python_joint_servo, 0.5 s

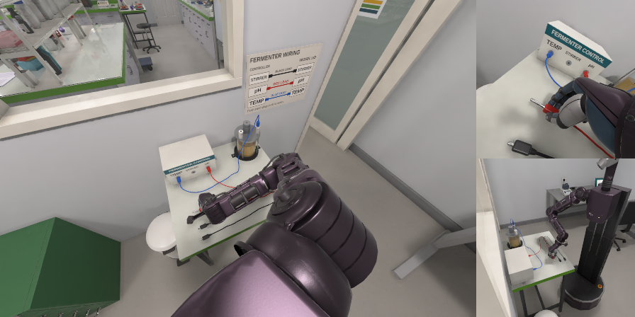R joints 27 49 -78 117 -3 -75 115, 389 -153 50, 12 21 -97, 86 -50 0, 9, tips 12 28 104, 20 50 105, 5 50 105, -8 33 49, -18 33 44. Torso joints 768. Base. Head -48 51. Camera 102 -59 704, 43 -47 -77, -74 -67 0
arm.servo_j([0.469, 0.859, -1.354, 2.046, -0.059, -1.308, 2.013])
arm.gripper.move(0.009)
arm.move_thumb(0.012, 0.028, 0.104)
arm.move_index(0.020, 0.050, 0.105)
arm.move_middle(0.005, 0.050, 0.105)
arm.move_ring(-0.008, 0.033, 0.049)
arm.move_little(-0.018, 0.033, 0.044)
torso.move(0.768)
base.move(0.000, 0.000, 0.000)
head.move(-0.835, 0.884)

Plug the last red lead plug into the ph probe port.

arm.servo_j([0.483, 0.971, -1.385, 2.144, -0.094, -1.278, 1.909])
arm.gripper.move(0.000)
arm.move_thumb(0.014, 0.042, 0.100)
arm.move_index(0.018, 0.042, 0.102)
arm.move_middle(0.005, 0.043, 0.102)
arm.move_ring(-0.008, 0.034, 0.049)
arm.move_little(-0.018, 0.034, 0.043)
head.move(-0.833, 0.883)
